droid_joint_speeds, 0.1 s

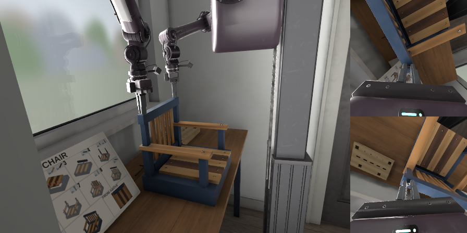R joints 86 64 -104 122 -75 -11 125, 369 -253 350, 0 0 -100, -36 93 1, 9. L joints 111 10 -131 107 -49 9 -125, 410 45 351, 1 1 -100, -79 61 0, 9. Torso joints 944. Base. Camera 57 740 546, 29 -91 -29, -96 -28 -7

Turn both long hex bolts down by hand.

[0.00, -0.01, 0.00, -0.03, 0.00, 0.02, 0.01, 0.83, 0.00, -0.02, -0.01, -0.03, 0.00, 0.02, -0.02, 0.83, 0.000, 0.000, 0.000, 0.00]
